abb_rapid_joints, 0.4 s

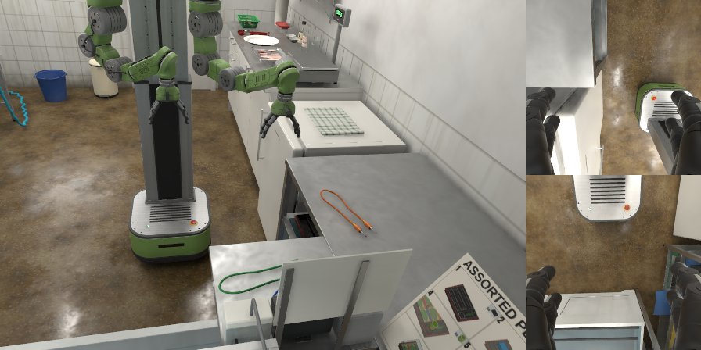R joints -44 -43 95 66 106 164 60, 315 31 981, 0 0 -100, 0 100 0, 126, tips 18 -74 147, 18 74 147, -18 74 147, -18 -74 147. L joints 37 3 67 46 111 159 164, 456 477 981, 0 0 -100, 0 -100 0, 126, tips 18 74 147, 18 -74 147, -18 -74 147, -18 74 147. Torso joints 732. Base. Camera 1797 73 1694, -81 21 -55, 20 98 8
T_ROB_R: MoveAbsJ [-44.0,-42.7,95.0,65.7,105.8,163.9,59.8], vmax, fine, tool0;
T_ROB_R: g_MoveTo 126.1;
T_ROB_R: Set_thumb [18.4,-73.8,146.7];
T_ROB_R: Set_index [18.4,73.6,146.7];
T_ROB_R: Set_middle [-18.4,73.6,146.7];
T_ROB_R: Set_ring [-18.4,-73.6,146.7];
T_ROB_L: MoveAbsJ [36.5,3.1,67.4,46.1,110.7,158.7,164.2], vmax, fine, tool0;
T_ROB_L: g_MoveTo 126.1;
T_ROB_L: Set_thumb [18.4,74.0,146.6];
T_ROB_L: Set_index [18.4,-74.1,146.5];
T_ROB_L: Set_middle [-18.4,-74.1,146.5];
T_ROB_L: Set_ring [-18.4,74.1,146.5];
Set_torso [732.3];
Set_base [0.0,0.0,0.0];

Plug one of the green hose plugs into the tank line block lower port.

T_ROB_R: MoveAbsJ [-43.7,-42.6,95.1,65.5,105.9,163.9,59.6], vmax, fine, tool0;
T_ROB_L: MoveAbsJ [36.4,3.4,67.1,46.0,110.7,158.6,164.3], vmax, fine, tool0;
Set_base [37.3,7.8,0.1];
